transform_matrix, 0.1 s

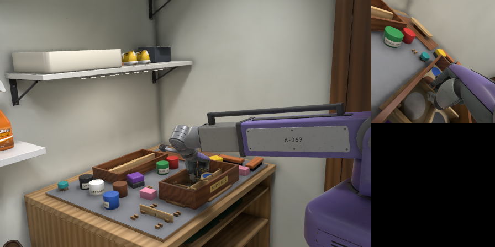R 692 3 48, 2 -6 -100, 36 -93 6, 1, tips 15 41 121, 23 59 122, 5 56 123, -8 29 65, -16 31 56. Base. Camera -205 810 535, 74 -63 -22, -66 -75 -3
matrix: 0.932 0.361 0.024 0.692 0.362 -0.930 -0.057 0.003 0.001 0.062 -0.998 0.048; gripper: 0.001; thumb: 0.015 0.041 0.121; index: 0.023 0.059 0.122; middle: 0.005 0.056 0.123; ring: -0.008 0.029 0.065; little: -0.016 0.031 0.056
base: 0.000 0.000 0.000

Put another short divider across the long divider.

matrix: 0.932 0.361 0.023 0.692 0.362 -0.930 -0.056 0.003 0.002 0.060 -0.998 0.043; gripper: 0.000; thumb: 0.013 0.055 0.115; index: 0.022 0.052 0.120; middle: 0.005 0.045 0.118; ring: -0.008 0.029 0.064; little: -0.016 0.031 0.058
